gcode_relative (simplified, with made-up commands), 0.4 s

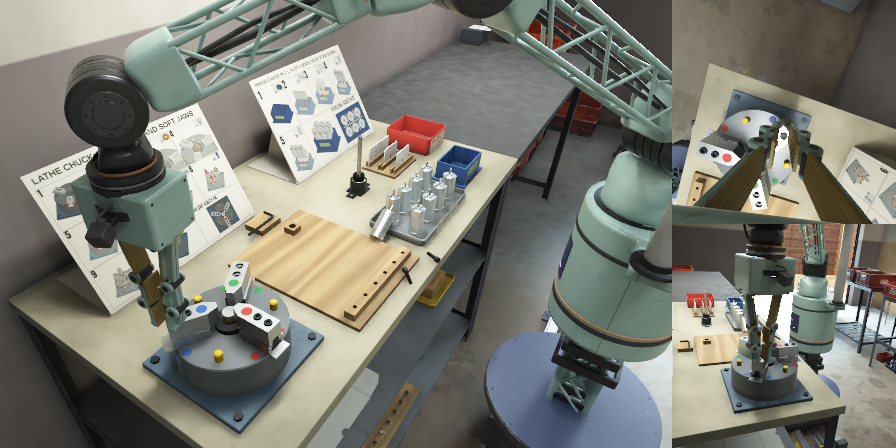R 602 842 155, 0 0 -100, 98 20 0, 18. Base. Camera 94 1133 701, 45 -67 -58, -83 -56 1

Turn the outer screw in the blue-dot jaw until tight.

G91 G1 X-0.2 Y0.0 Z-4.1 A0.0 B0.0 C-0.3 S0.0
